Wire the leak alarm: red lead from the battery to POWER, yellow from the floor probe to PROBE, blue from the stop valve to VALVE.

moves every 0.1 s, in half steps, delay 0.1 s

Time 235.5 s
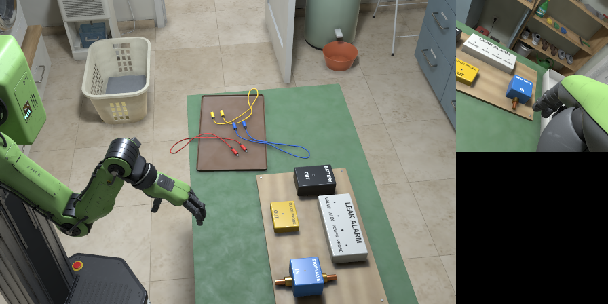C546 R460761450500600500599500485096t515488623i521606624m504606625r487607622e393771456

hold
Rm500498500
Ri498500500m500481499r500489501
Ri496500500m500456485r500458494
Ri495500500m502445462r502437467
Rm502459456r503450448
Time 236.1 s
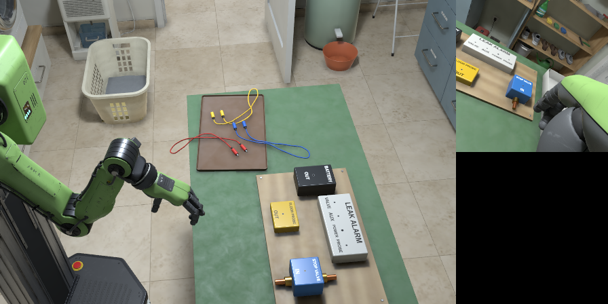C546 R460761450500600500599500485086t515488623i518605624m504572617r487576620e393771456

Ri498500500m502483469r502478458
Rr501496480
Rm500499494r500499493
Rm500500496r500500495
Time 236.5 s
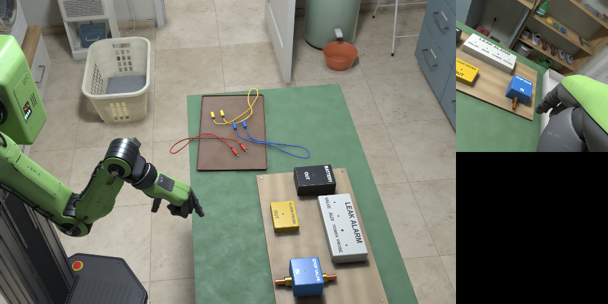C546 R460761450500600500599500485072t515488623i515605624m506544577r490539570e393771456

R500504500r500501496
R500516500e500516500
R500532500e500534500
R500546500e498544501
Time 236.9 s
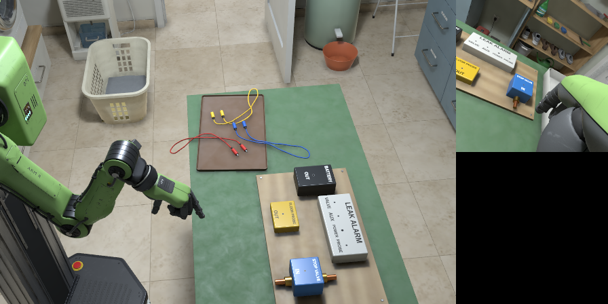C546 R460763450500600500599500485072t515488623i515606624m506544575r490540566e393772456

R500550500e494546500
R500548500e496544501
R500540500e500542500
R500540500e502540500
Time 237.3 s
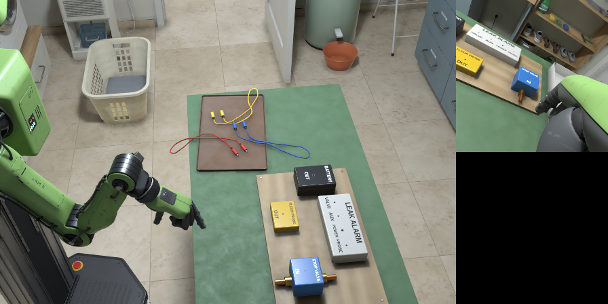C546 R460774450500600500599500485072t515488623i515606624m506544575r490540566e392782457

R500540500e500542500
R500540500e502540500
R500536500e504540499
R500526500e511534499
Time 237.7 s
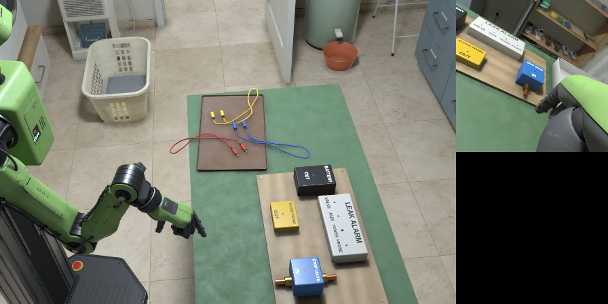C546 R460783450500600500599500485072t515488623i515606624m506544575r490540566e392791457

R500512500
hold
R500500502
hold
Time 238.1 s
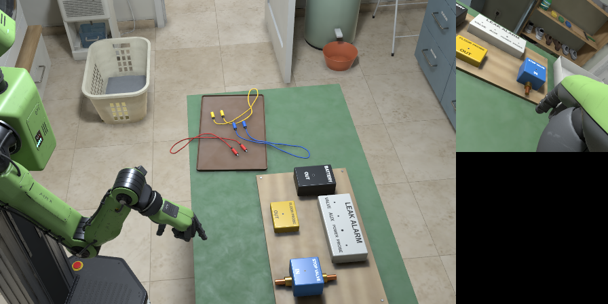C546 R460785450500600500599500485072t515488623i515605624m506544575r490540566e394795456

hold
E499500
E485499
E459496
E425492
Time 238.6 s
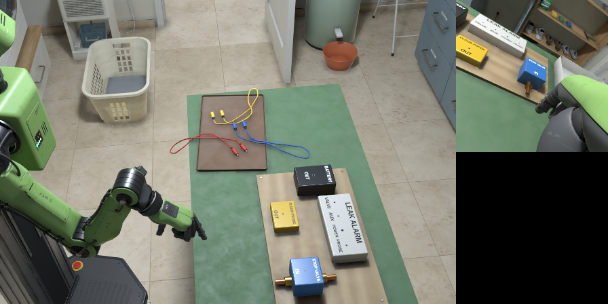C546 R460785450500600500599500485072t515488623i515605624m506544575r490540566e393795456

E394489
E373487
E365487
E373488
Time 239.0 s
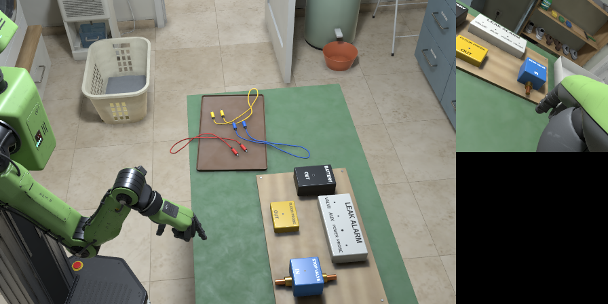C546 R460785450500600500599500485072t515488623i515606624m506544575r490540566e393795456

E394490
E428493
hold
hold
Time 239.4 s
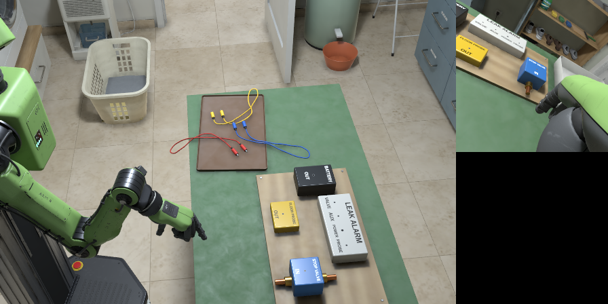C546 R460785450500600501599500485072t515488623i515605624m506544575r490540566e393795456

hold
hold
hold
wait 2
B500500502
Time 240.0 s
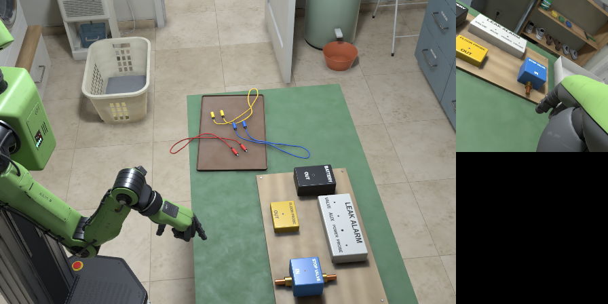C546 R460785450500600500599500485072t515488623i515605624m506544575r490540566e393795456

B501500509
B502500520
B504500531
B505500540
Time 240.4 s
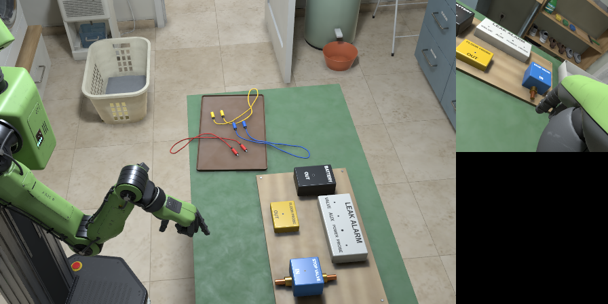C546 R462785455500600501599500489072t515488623i515605624m506544575r490540566e395795458

R502502503 B506500549
B507500557
R501500502 B507500564
B508501569
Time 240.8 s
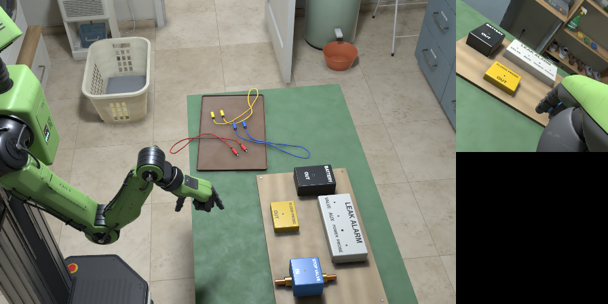C546 R472786475500600501600500505072t515488623i515605624m506544575r490540566e404795467

B509501574
B509501576
B509501579
B509501579
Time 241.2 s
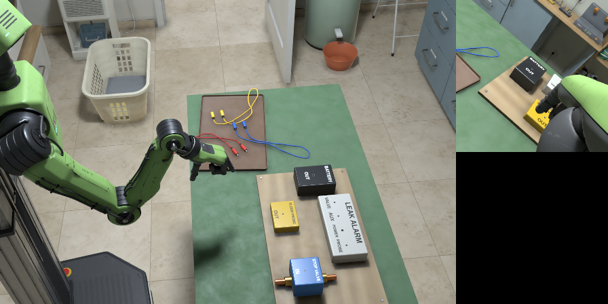C546 R480786507500600501596500527072t515488623i515605624m506544575r490540566e415795483

B509501578
B509501575
B509501572
B508501567
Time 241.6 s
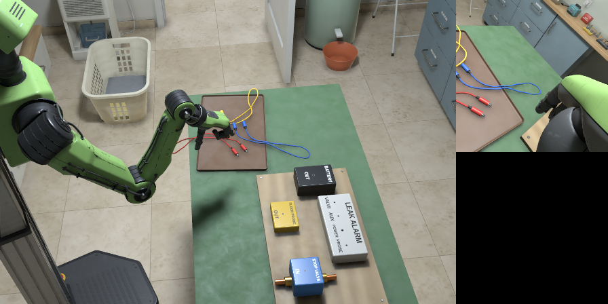C546 R480786541500600500587500549072t515488623i515606624m506544575r490540566e423795503

B507501561
B506500554
B506500546
B505500537
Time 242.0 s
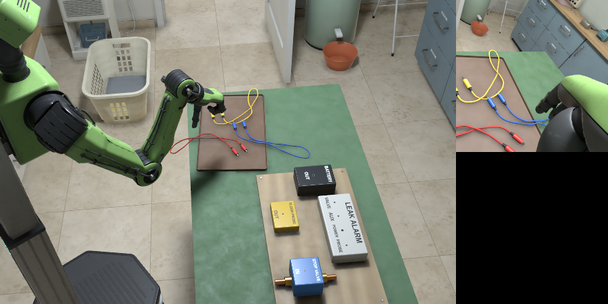C546 R475786566499600500577500564072t515488623i515605624m506544575r490540566e426795519

B503500527
R498500498 B501500517
R499498496
hold
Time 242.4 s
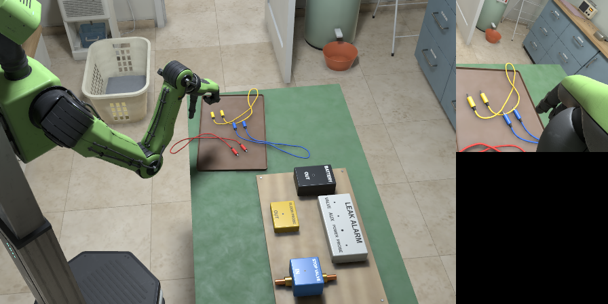C546 R471786575500600500572500569072t515488623i515606624m506544575r490540566e426795527

hold
hold
hold
hold
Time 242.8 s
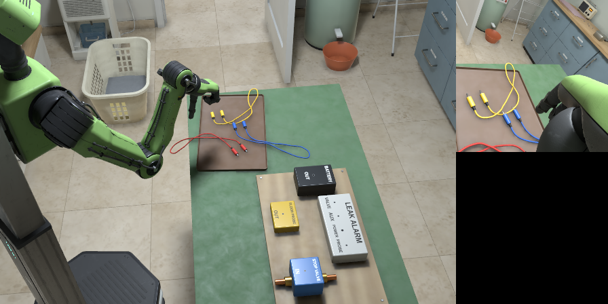C546 R472785575500600500572500569072t515488623i515606624m506544575r490540566e426795527

hold
R515516497498502498500t500508501i500492501
R530536494495502495500t500512501i500489501
R540554492493502494500t500513501i500488501
R549562492493504492500t500511497i500487491
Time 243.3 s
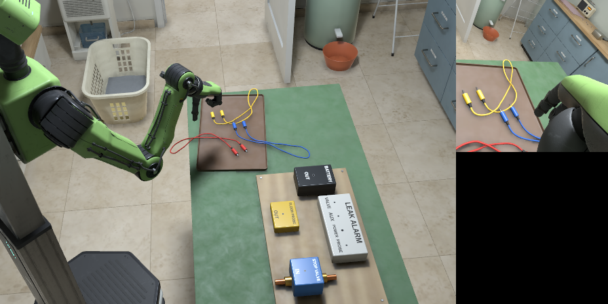C546 R476791574502600498573500568057t515497624i515596625m506544575r490540566e426797522

R553574491493502492500t500511491i500486486
R553582489491500492500t501513483i501488484
R547584490493500492500i501490490
R539582490495500493500t500511491i501490496
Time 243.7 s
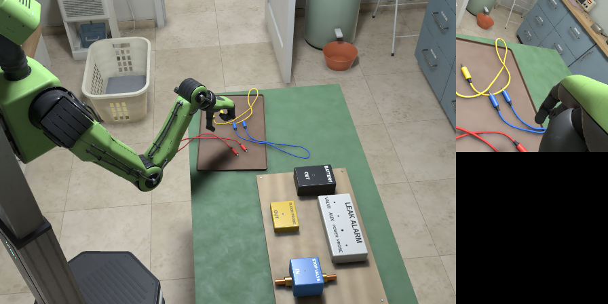C546 R486805572506600492574501567035t516511616i516579612m506544575r490540566e426799516

R528574492497498495500t500510497i501490499
R520564494497498495500t501510499i501495500
R513550497t501508499i500495500
R507540497t500500498i501496498m500500499r500500499
